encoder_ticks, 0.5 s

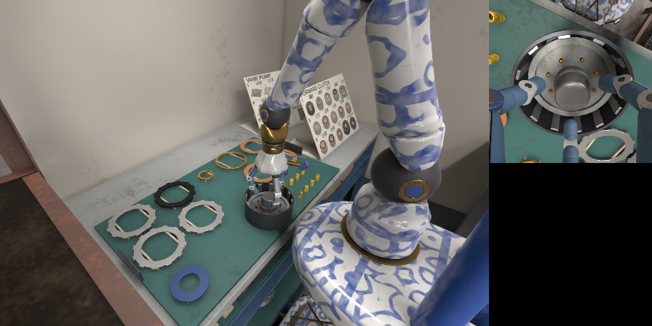R joints -30 14 -30 139 16 29 -97, 355 9 90, 1 0 -100, 12 99 1, 66, tips 0 -40 147, 38 22 146, -34 20 147. Torso joints 509. Base. Camera 40 482 562, 55 -63 -54, -76 -65 -1
1707,2213,1701,3634,2229,2373,944,66,0,-40,147,38,22,146,-34,20,147,509,0,0,2048

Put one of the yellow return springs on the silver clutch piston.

1686,2180,1681,3624,2185,2412,986,64,0,-41,147,35,20,146,-35,20,147,509,0,0,2048
